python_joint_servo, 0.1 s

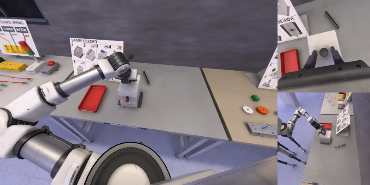R joints -64 95 76 132 102 75 -51, 697 -61 178, 51 -20 -84, -36 -93 1, 46. Torso joints 592. Base. Camera 246 -17 581, 64 -14 -75, -22 -98 0
arm.servo_j([-1.114, 1.657, 1.322, 2.306, 1.775, 1.311, -0.883])
arm.gripper.move(0.046)
torso.move(0.592)
base.move(0.000, 0.000, 0.000)

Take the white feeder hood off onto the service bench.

arm.servo_j([-1.113, 1.657, 1.323, 2.306, 1.776, 1.311, -0.884])
arm.gripper.move(0.017)
